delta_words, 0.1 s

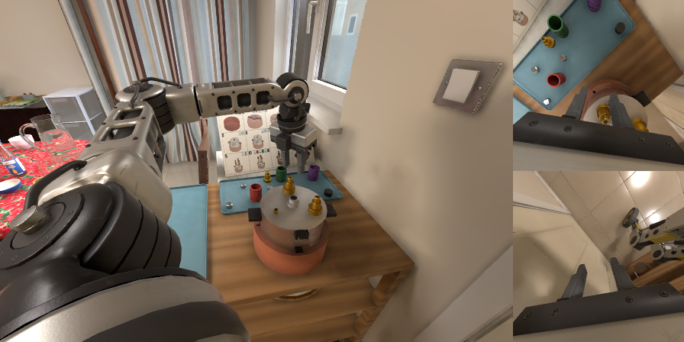R 387 292 -345, 0 100 0, -97 0 24, 44. L 103 294 488, 14 98 13, 70 -1 -71, 40. Base. Head 55 33. Camera 486, 0 54 84, 100 0 0

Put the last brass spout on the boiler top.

R right 0 L left 15 down 29 away 51 tipaway 3 ccw 5 tipright 2 B500500500
